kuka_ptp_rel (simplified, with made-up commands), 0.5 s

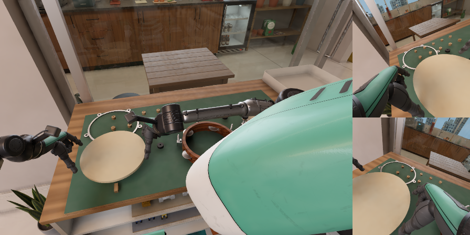R joints 117 7 -89 97 60 -75 102, 544 182 81, -1 34 -94, 100 0 -1, 66, tips 15 -9 124, 15 100 126, 7 44 74, -10 40 66, -22 39 60. L joints 135 98 -106 107 101 -60 14, 544 407 79, 0 -34 -94, -100 0 -1, 67, tips 15 9 124, 15 -103 125, 7 -44 74, -10 -40 66, -21 -39 60. Torso joints 112. Base. Camera 81 169 569, 75 -16 -64, -22 -97 -1

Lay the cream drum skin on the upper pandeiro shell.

R: PTP_REL {A1 -0.06, A2 0.01, A3 -0.02, A4 0.05, A5 -0.07, A6 0.01, A7 0.05}
R: GRIP(66.1)
L: PTP_REL {A1 0.06, A2 0.05, A3 0.11, A4 0.28, A5 -0.13, A6 -0.12, A7 0.30}
L: GRIP(67.2)
